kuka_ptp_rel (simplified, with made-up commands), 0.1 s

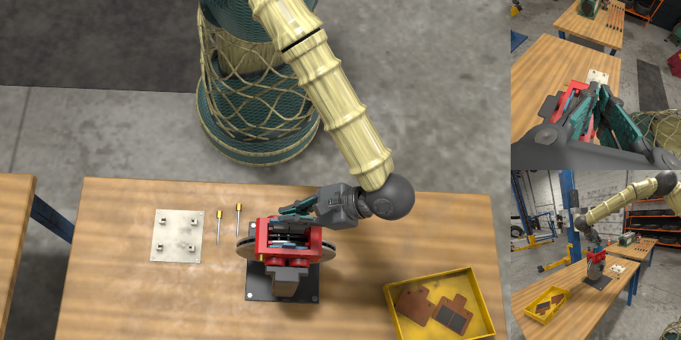R joints 136 -10 18 72 138 96 134, 817 -123 378, -20 -72 -67, -96 26 1, 5. Torso joints 547. Base. Camera 1100 -262 1435, -35 8 -93, 23 97 -1

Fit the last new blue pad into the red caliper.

PTP_REL {A1 -0.68, A2 -0.07, A3 -0.08, A4 0.53, A5 -0.07, A6 -0.88, A7 0.79}
GRIP(0.0)
